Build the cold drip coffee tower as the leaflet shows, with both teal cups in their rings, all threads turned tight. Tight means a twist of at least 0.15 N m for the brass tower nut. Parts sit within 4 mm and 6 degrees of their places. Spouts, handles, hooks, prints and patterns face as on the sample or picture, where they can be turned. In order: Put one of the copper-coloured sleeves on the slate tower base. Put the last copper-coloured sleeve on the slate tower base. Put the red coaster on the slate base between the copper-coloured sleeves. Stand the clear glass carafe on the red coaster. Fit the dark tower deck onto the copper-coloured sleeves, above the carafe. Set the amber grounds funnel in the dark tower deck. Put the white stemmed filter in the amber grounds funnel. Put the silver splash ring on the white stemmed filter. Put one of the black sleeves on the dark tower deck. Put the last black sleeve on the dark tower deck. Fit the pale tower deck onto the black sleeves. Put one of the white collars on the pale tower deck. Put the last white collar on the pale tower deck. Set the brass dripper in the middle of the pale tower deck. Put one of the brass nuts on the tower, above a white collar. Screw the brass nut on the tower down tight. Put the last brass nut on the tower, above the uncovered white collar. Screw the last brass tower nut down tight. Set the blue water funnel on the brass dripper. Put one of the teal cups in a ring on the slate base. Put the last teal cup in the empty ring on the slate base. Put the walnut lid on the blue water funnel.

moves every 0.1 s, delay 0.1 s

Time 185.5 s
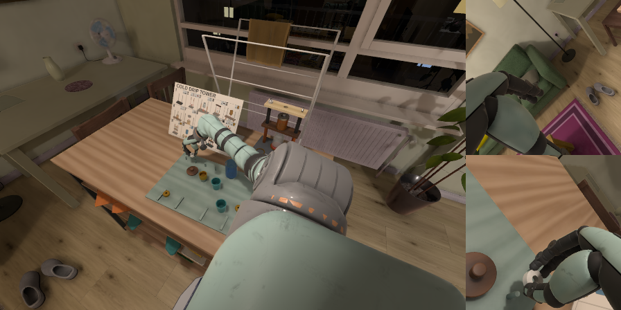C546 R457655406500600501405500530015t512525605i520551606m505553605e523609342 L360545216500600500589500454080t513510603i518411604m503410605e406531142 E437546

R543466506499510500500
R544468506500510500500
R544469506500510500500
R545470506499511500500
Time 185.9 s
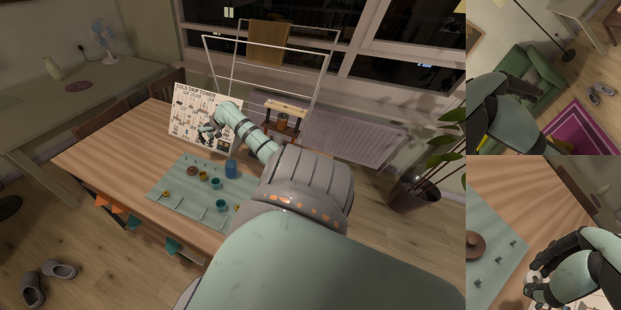C546 R476640408500600501410499544015t512525605i520551606m505553605e540606342 L359545217500600500589500454080t513510603i518411604m503410605e405531142 E437546

R546470506499511500500e530489496
R546471506500511500500e528489495
R546472506500511500500t500509497i499495498e528488495
R547473506500511500500e527486495
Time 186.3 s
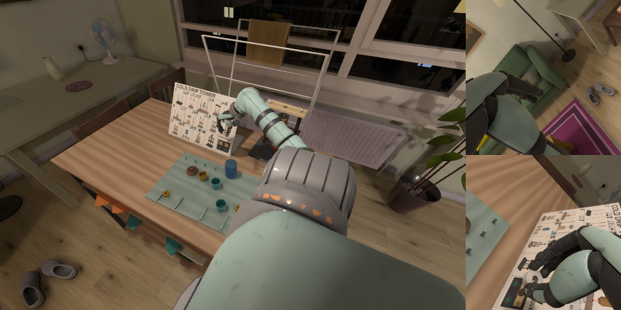C546 R495628411499600500419499559015t512525605i520551606m505553605e554601340 L359545217500600500589500454080t513510603i518411604m503410605e405531142 E437546

R547473506500511499500e525486495
R547474506500511499500
R547475506500511500500
R548475506500511500500
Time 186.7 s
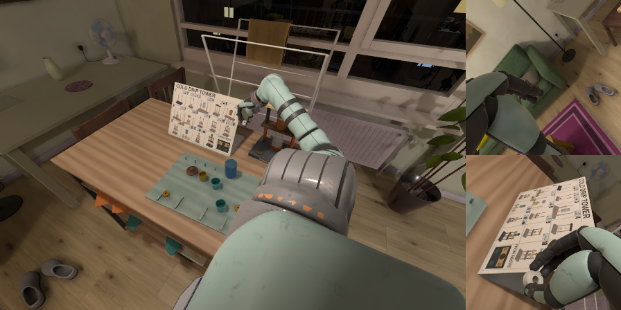C546 R516616414500600500430500572014t512525604i520551605m505553605e565595337 L359545217500600500589500454080t513510603i518411604m503410605e405531142 E437546

R549476506500511499500
R549478506500512499500
R548479506500512499500e512488496
R549480506500512500500
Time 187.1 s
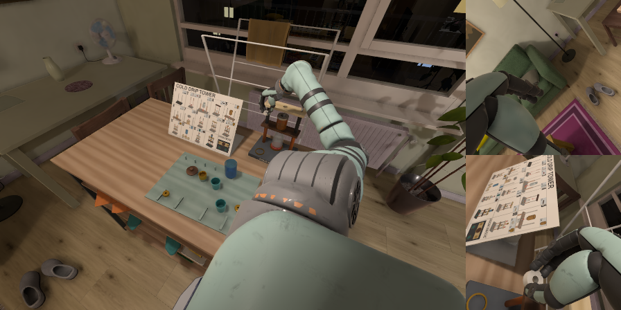C546 R537607417500600500444500583014t512525604i520551605m505553605e574588334 L359545217500600500589500454080t513510603i518411604m503410605e405531142 E437546

R550482507500512500500
R550486507500512499500
R548491506500512499500
R539500505500510499500
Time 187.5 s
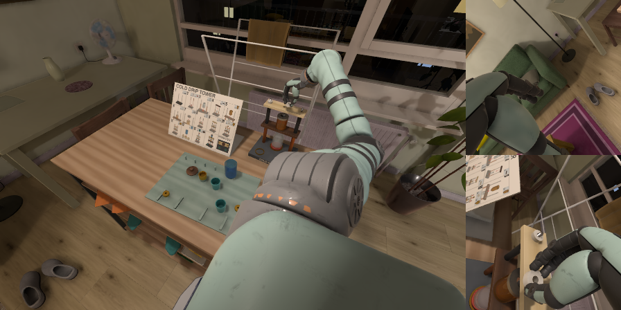C546 R559599420499600500459500591014t512525604i520551605m505553605e578583333 L359545217500600500589500454080t513510603i518411604m503410605e405531142 E437546

R528507503500507499500
R515509502
R505506500
R500502499500501499500
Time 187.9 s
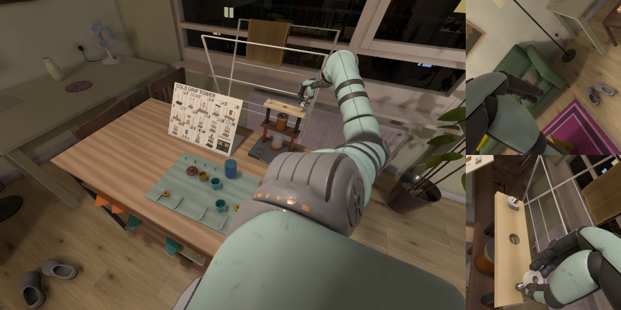C546 R572602422500600500469500595014t512525604i520551605m505553605e579582332 L359545217500600500589500454080t513510603i518411604m503410605e405531142 E437546

hold
hold
hold
hold
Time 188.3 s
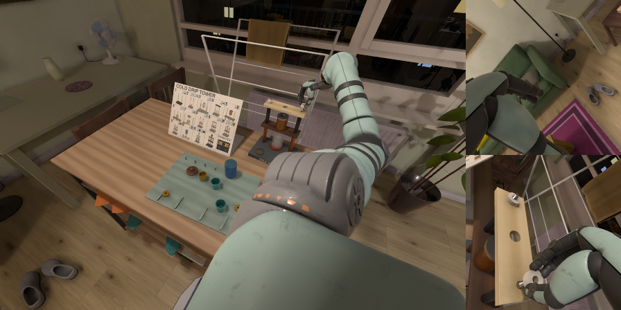C546 R572602422500600500470500595014t512525604i520551605m505553605e579583332 L359545217500600500589500454080t513510603i518411604m503410605e405531142 E437546

hold
R499498499
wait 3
R499500499
R499502499
R500503499
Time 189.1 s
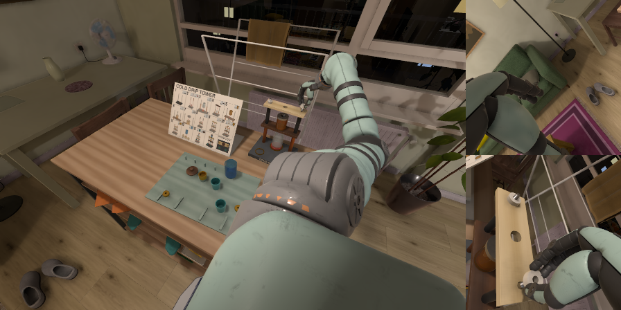C546 R572603422500600500470500595014t512525604i520551605m505553605e579583332 L359545217500600500589500454080t513510603i518411604m503410605e405531142 E437546

R500503499t501508499m500496498
R500503499
R499503499
R500503499t501507498i499496499
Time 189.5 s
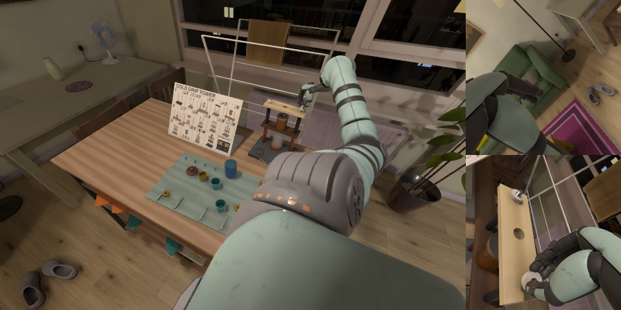C546 R572605422500600500470500595009t512529604i520548605m505551604e579584332 L359545217500600500589500454080t513510603i518411604m503410605e405531142 E437546

R500498499t502505499i500498500m500499500
hold
Ri500497499m500497500
Rt501502499i499497499
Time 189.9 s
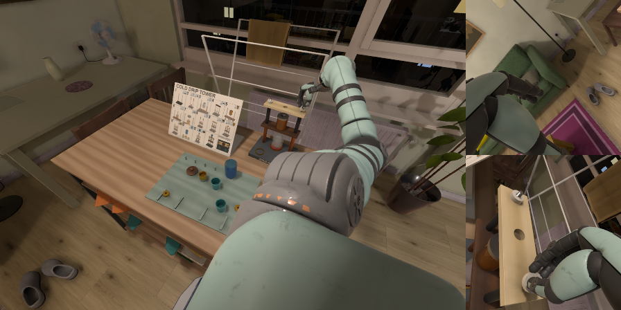C546 R572605422501600500470501595005t513532603i520548605m505551604e579584332 L359545217500600500589500454080t513510603i518411604m503410605e405531142 E437546

Rt500503499i499496499m500497499
hold
Rt500503499
R501501499
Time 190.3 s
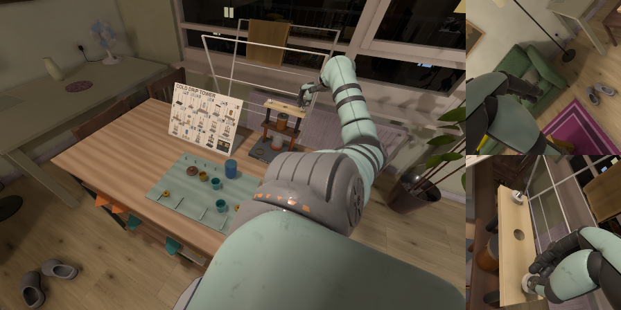C546 R572605422500600500470500595003t513533603i520547605m505550604e579584332 L359545217500600500589500454080t513510603i518411604m503410605e405531142 E437546

R501503500
R501505500
R501506500
R502506499
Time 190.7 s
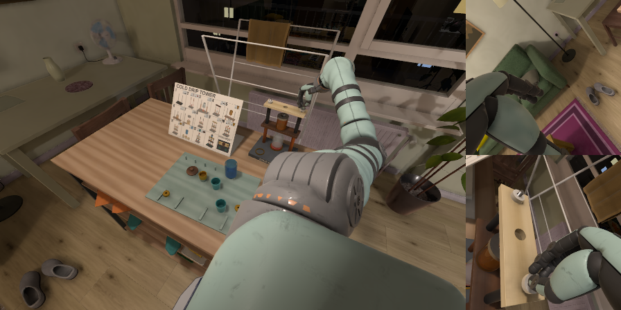C546 R572606422500600500470500595002t513534602i520547605m505551605e579584332 L359545217500600500589500454080t513510603i518411604m503410605e405531143 E437546

R501499500
Rt500499500m500497499
Rt500501500
Rm500499500
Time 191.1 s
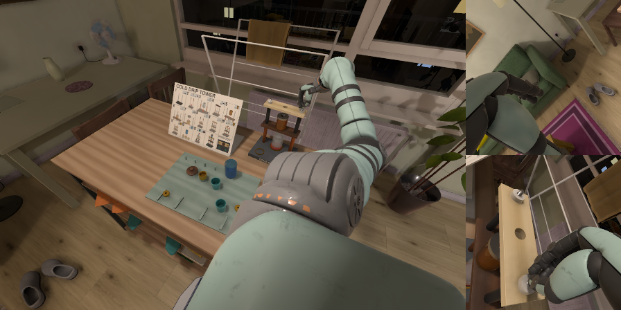C546 R572606422500600500470500595000t514535602i519544604m505548604e579584332 L359545217500600500589500454080t513510603i518411604m503410605e405531143 E437546

hold
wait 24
R501499500
Rt499497501i500503501m500503501
R500498500t499488502i501511501m500510501
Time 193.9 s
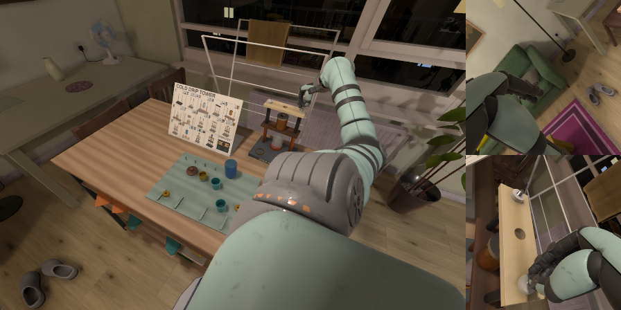C546 R572606422500600500470500595000t514535602i519544604m505548604e579584332 L359545217500600500589500454080t513510603i518411604m503410605e405531143 E437546

Rt499482502i501517501m500514501
R500497499t499483501i501515500m500512500
R500496499i500509500m500507500
R498490498501499500500
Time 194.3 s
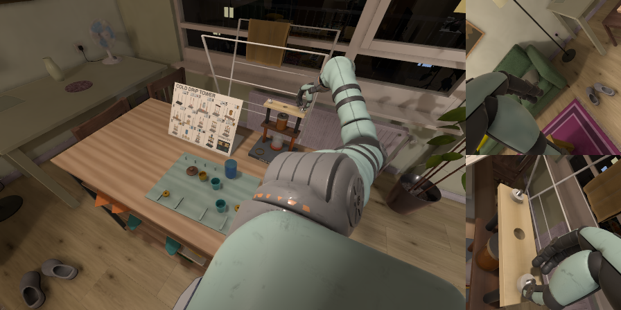C546 R572605422500600500470501595028t513520604i520560605m505561605e579584332 L359545217500600500589500454080t513510603i518411604m503410605e405531142 E437546

R494485496501498500500
R480489491500494500500
R466497486500490500500t500497500i500502500m500502500
R456505482500488501500t500494500i500506500m500506500
